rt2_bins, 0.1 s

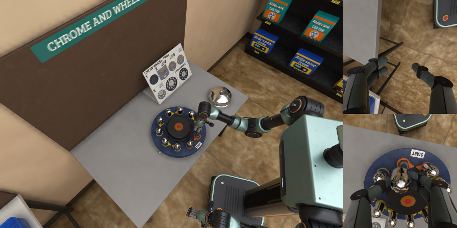R 483 -271 150, 0 -1 -100, 25 97 0, 36, tips 0 -27 145, 12 26 146, -12 26 146. L 413 251 161, 34 0 -94, -91 25 -33, 52, tips 0 35 146, 12 -34 146, -12 -34 146. Base. Camera 533 312 1292, 12 -49 -87, -97 -24 0

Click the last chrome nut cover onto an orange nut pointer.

0 128 129 122 130 128 130 214 128 128 128 128 128 128 128 128 128 128 128 128 128 128 128 148 128 128 128 128 128 128 128 128 128 128 128 128
